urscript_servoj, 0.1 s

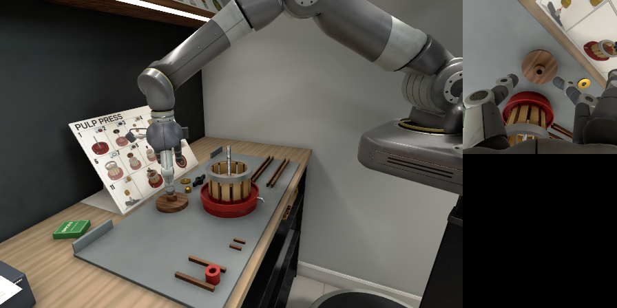R joints -47 54 -6 70 -12 66 51, 550 476 99, 0 0 -100, 88 -47 0, 69, tips 0 -55 176, 30 124 157, 0 37 178, -30 124 157. Torso joints 798. Base. Camera -89 778 429, 71 -61 -35, -65 -76 -2
servoj([-0.8283, 0.9389, -0.1012, 1.2223, -0.2142, 1.1586, 0.8882])
rq_move(140)
set_thumb([0.000, -0.055, 0.176])
set_index([0.030, 0.124, 0.157])
set_middle([0.000, 0.037, 0.178])
set_ring([-0.030, 0.124, 0.157])
set_torso([0.798])
set_base([0.000, 0.000, 0.0000])

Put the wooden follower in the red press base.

servoj([-0.8273, 0.9522, -0.0993, 1.2281, -0.2041, 1.1305, 0.8971])
rq_move(161)
set_thumb([0.000, -0.044, 0.176])
set_index([0.030, 0.125, 0.157])
set_middle([0.000, 0.033, 0.178])
set_base([0.000, 0.000, -0.0003])
